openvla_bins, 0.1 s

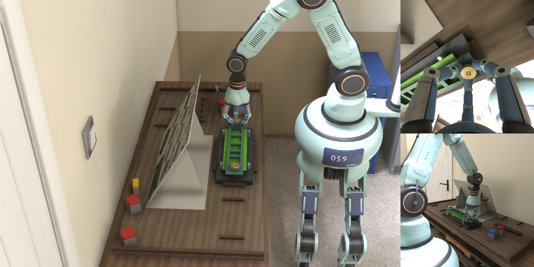R 137 -48 1992, 2 83 56, 91 -25 34, 22, tips 0 -18 145, 21 6 146, -14 11 145. Base. Camera 1165, -3 -83 -56

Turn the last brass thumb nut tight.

128 128 128 128 129 128 13 128 128 128 127 130 128 128 128 128 128 128 128
